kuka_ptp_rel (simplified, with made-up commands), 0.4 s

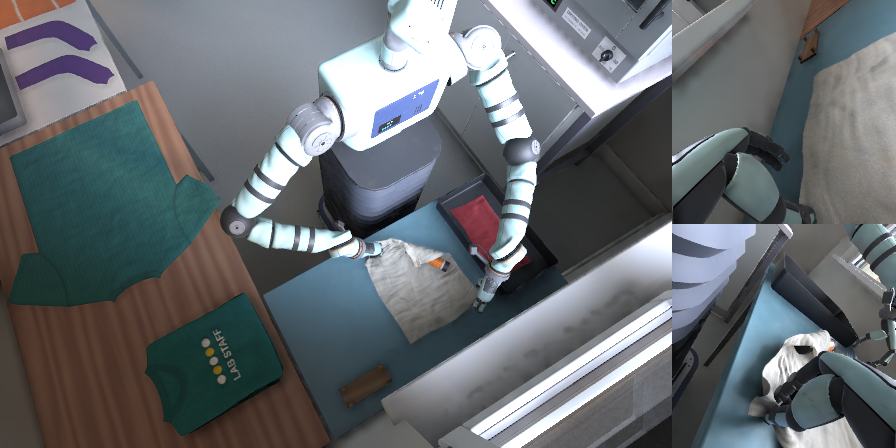R joints 13 67 -52 123 63 -42 0, 286 -202 13, 0 0 -100, 45 89 0, 0, tips 12 29 106, 18 42 105, 3 40 106. L joints 57 18 -55 62 68 -55 16, 567 -5 52, 0 0 -100, -69 72 0, 52, tips 13 -7 104, 18 -72 106, 3 -72 105. Torso joints 312. Base. Camera 542 -439 1258, -30 14 -94, 50 86 -3

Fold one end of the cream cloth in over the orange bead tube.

R: PTP_REL {A1 1.48, A2 0.77, A3 0.71, A4 2.06, A5 1.07, A6 -2.22, A7 2.53}
R: SET_thumb({thumb_x 5.5, thumb_y 33.8, thumb_z -22.4})
R: SET_index({index_x -2.8, index_y -22.2, index_z -13.1})
R: SET_middle({middle_x 1.8, middle_y -13.1, middle_z -8.0})
L: PTP_REL {A1 -0.09, A2 0.14, A3 -0.02, A4 0.38, A5 -0.15, A6 -0.09, A7 0.27}
